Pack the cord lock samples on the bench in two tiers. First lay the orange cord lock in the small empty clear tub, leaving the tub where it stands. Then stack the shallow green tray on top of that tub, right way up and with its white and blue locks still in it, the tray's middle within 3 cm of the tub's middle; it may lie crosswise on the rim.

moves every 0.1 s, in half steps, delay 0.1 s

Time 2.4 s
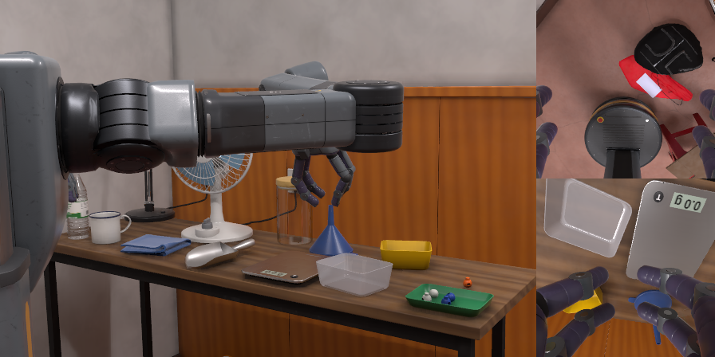C508 R535566629518596524410506543027t522475675i522521675m478521675r478479675e537514508 L372559611500600500599500516151t522588676i522412676m478412676r478588676e296525545

R595510472508516499500t500498501i500507502m500507502r500493502
R596514473508516496500i500510503m500510503
R596516473508516496500
R595518472508516496500
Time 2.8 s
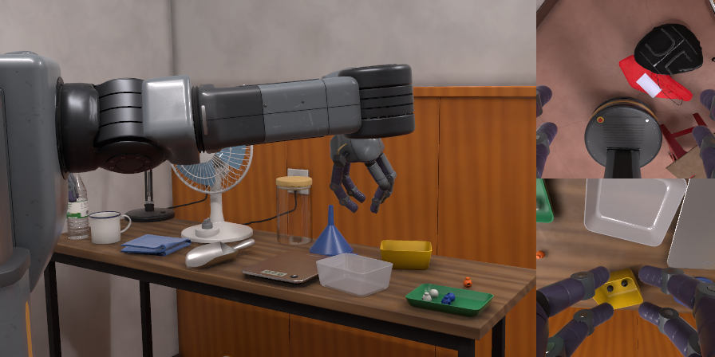C508 R557569623522594527417504555030t522475676i522524675m478524675r478476676e539508498 L372559611500600500599500516151t522588676i522412676m478412676r478588676e296525545

R592524472508516496500
R594526474507516498500
R592532472507514498500e501498486
R588538474507512498500
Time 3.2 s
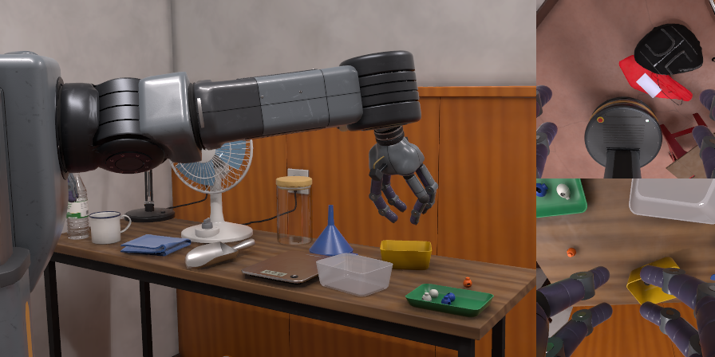C508 R578574617527592529424502565031t522475676i522525676m478525676r478475676e539505493 L372559611500600500599500516151t522588676i522412676m478412676r478588676e296525545

R584546476507512498500
R581552477505512496500
R571558479505510496500
R561560484505508496500
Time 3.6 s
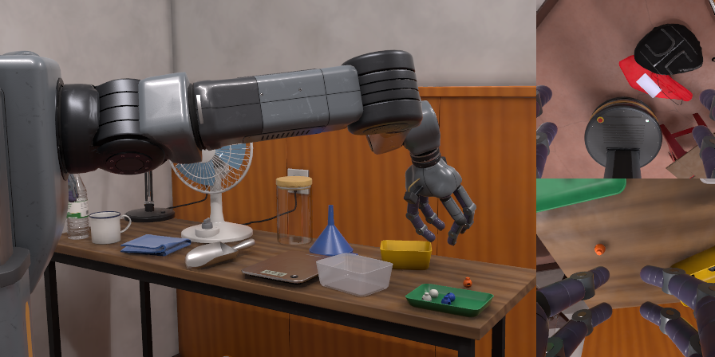C508 R597585612531590530430501571031t522475676i522525676m478525676r478475676e539505492 L372559611500600500599500516151t522588676i522412676m478412676r478588676e296525545

R545554487504506498500
R529542492
R514526495
R502510497
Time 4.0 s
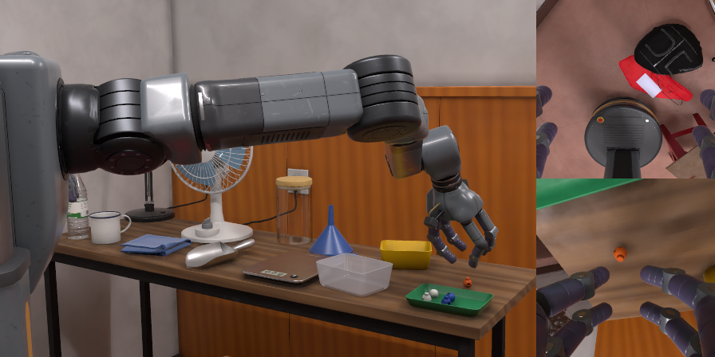C508 R606596610533589531433499574031t522475676i522525676m478525676r478475676e539507495 L372559611500600500599500516151t522588676i522412676m478412676r478588676e296525545

hold
hold
R502502501
R505512504
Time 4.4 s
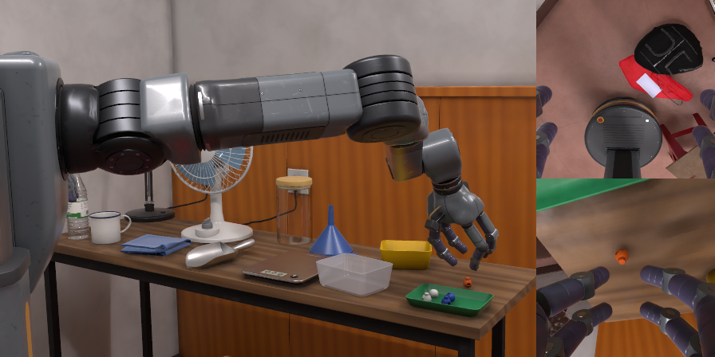C508 R606596609533589531433500574031t522475676i522525676m478525676r478475676e539507495 L372559611500600500599500516151t522588676i522412676m478412676r478588676e296525545

R506524505
R509534505
R510538503
R505532504
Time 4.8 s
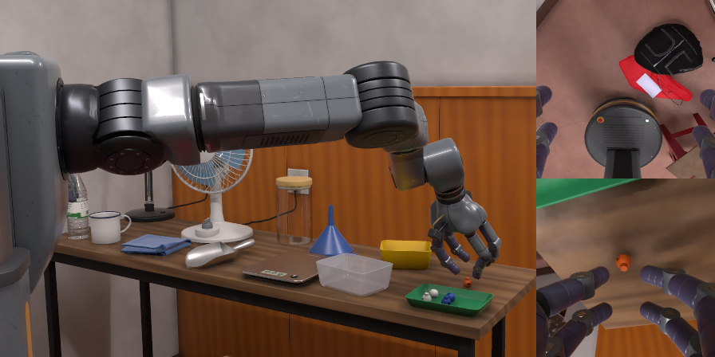C508 R608602610533589531433500574031t522475676i522525676m478525676r478475676e539510497 L372559611500600500599500516151t522588676i522412676m478412676r478588676e296525545

R503522500
R498510499
R498502499
hold
